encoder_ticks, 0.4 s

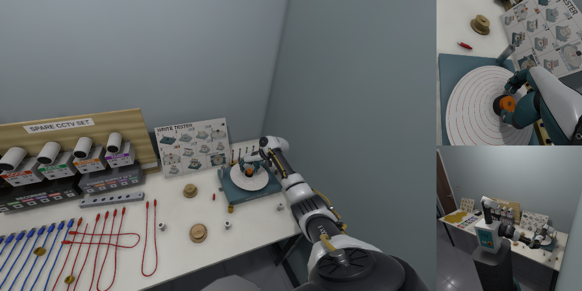R joints 27 39 71 64 -77 -52, 512 -450 107, 1 0 -100, 77 64 1, 39, tips 10 23 123, 24 77 126, 7 77 125, -10 40 66, -21 39 59. Torso joints 423. Base. Camera 69 -43 738, 70 -35 -62, -45 -89 0
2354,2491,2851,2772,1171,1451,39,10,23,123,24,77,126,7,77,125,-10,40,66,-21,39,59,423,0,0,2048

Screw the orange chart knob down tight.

2361,2497,2839,2779,1168,1436,37,15,17,125,24,68,126,7,68,125,-10,40,66,-22,39,60,423,0,0,2048
